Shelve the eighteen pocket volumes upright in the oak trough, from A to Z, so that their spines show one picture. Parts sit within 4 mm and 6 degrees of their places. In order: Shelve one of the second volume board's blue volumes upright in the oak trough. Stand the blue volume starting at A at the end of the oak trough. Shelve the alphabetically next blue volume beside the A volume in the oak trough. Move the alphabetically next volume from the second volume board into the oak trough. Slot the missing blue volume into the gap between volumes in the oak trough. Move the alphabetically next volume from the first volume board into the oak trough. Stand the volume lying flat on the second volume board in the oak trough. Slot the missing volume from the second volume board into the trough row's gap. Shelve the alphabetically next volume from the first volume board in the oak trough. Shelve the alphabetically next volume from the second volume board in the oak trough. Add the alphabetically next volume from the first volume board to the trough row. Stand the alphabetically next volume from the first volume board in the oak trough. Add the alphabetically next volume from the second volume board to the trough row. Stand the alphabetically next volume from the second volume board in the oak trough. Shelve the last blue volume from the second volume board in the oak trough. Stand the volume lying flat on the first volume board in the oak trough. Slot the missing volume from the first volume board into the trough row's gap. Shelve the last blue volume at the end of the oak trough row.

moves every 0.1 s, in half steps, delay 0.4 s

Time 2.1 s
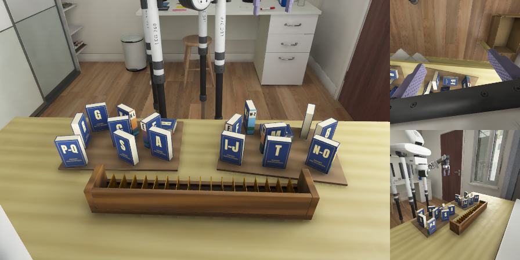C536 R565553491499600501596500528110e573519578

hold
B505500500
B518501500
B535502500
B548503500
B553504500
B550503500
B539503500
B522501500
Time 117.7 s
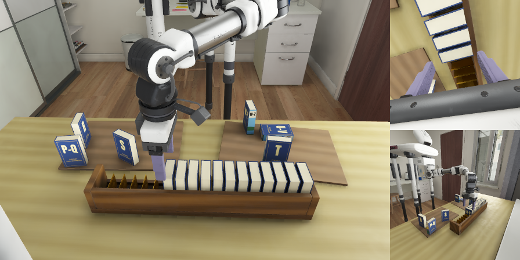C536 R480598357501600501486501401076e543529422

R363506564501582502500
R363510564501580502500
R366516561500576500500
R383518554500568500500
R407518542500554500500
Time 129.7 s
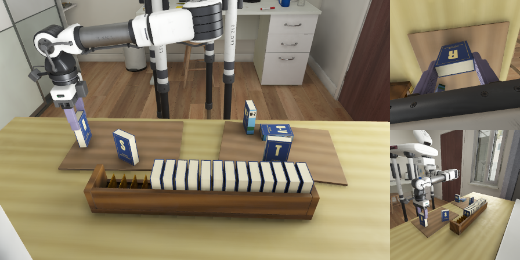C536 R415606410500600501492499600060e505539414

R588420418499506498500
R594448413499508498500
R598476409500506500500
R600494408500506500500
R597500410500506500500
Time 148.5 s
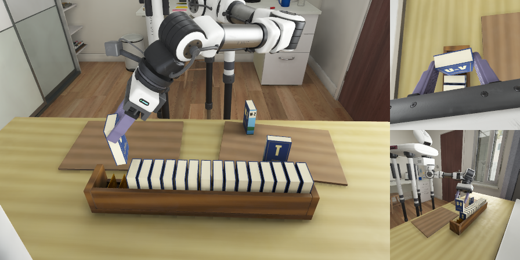C536 R455580360435576495491499600060e556551427

R500512500500500500500
hold
R500500500
hold
hold
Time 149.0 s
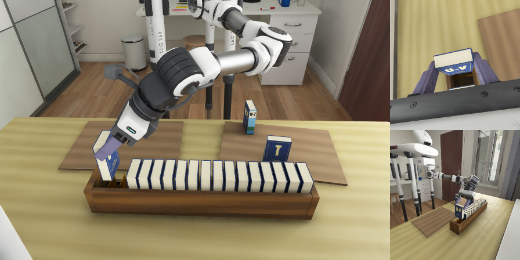C536 R450588358429571504505499600060e550559425

R500512500
R500524500
R500540500
R502548499
R500556497
R500560497
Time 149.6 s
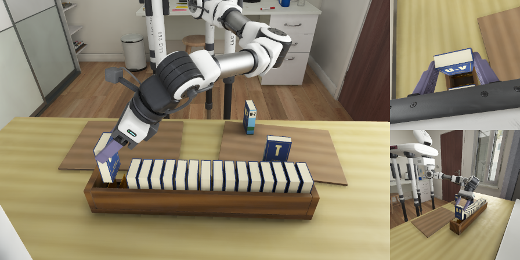C536 R450590358429571504505499600060e550560425

R500554500
R501542502
R501522502
R500508500
hold
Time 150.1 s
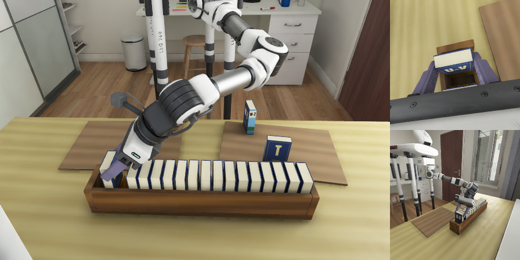C536 R450603358429570504505499600060e549566426

hold
R500500500500500500516
hold
hold
hold
hold
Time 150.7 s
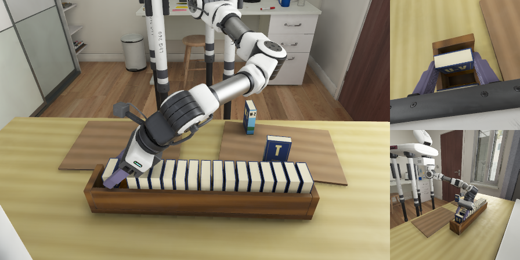C536 R450607358429571504505499600060e549569427

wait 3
R500484500
R504464502499498498500
R521442506500492494500
R546434511501482489500
R586450521503466482500
R618478531502452475500
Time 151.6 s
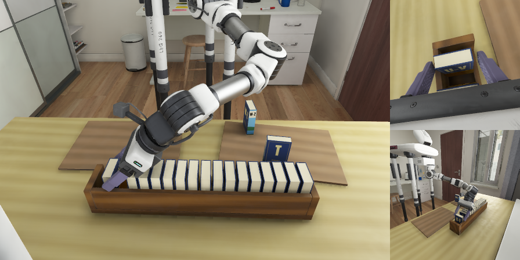C536 R450607358429571504505499600076e549569427

R639496537507444471500
R644500538511442470500
R646500536514440470500
R647500538517440470500
R647500538521440472500
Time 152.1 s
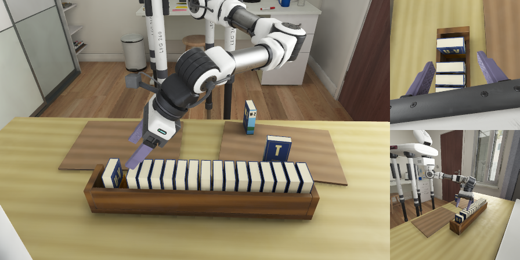C536 R466595362439579490483499598076e564557433

R647502538523440475500
R646504536526440478500
R646508536529440478500
R645514535530442483500
R638520533530444485500
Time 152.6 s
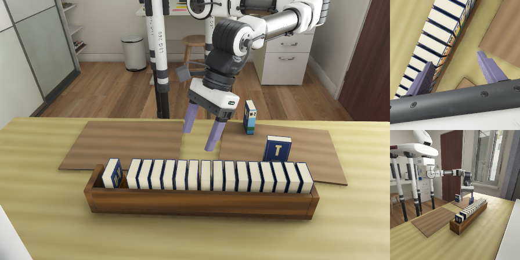C536 R503595371471593477436499577076e582539451

R615522528525452489500
R586518521520464493500e507500515
R550512513512480495500e504508505
R524508506506492498500e503506503
R506502500502498499500
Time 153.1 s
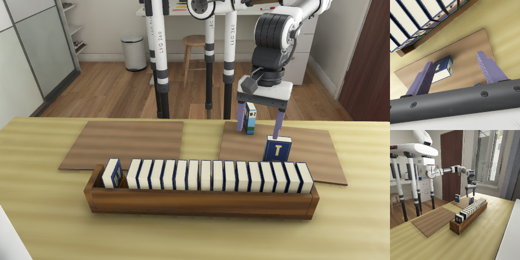C536 R539597380496600491406499535076e588529462

hold
hold
hold
R500522500
R498542501498500501500
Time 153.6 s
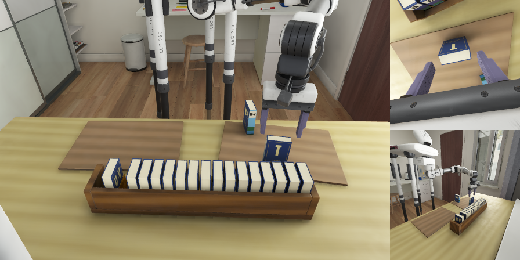C536 R551600383500600501402500518076e589530464

R498552501
R500540500
R500524500
hold
hold
hold
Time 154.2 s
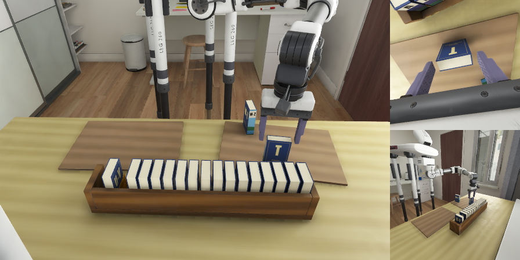C536 R551607383500600501402500518076e589533464

R500500500500500500480
hold
hold
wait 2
R500500500500500500493
hold
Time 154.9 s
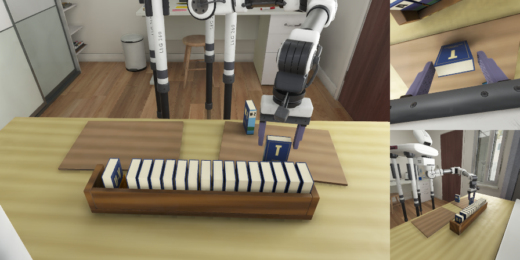C536 R551610383500600500402500518076e589534464

hold
R492488496500504500500
R479472494500510500500
R451440486500520500500
R425412480500532500500
R407396474500540500500
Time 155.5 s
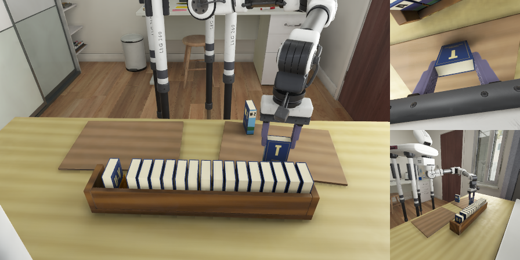C536 R551610383500600500402500518060e589534464

R399396473500544500500
R392404471500548500500
R383418468500552500500
R374446465500554500500
R368474462500558500500
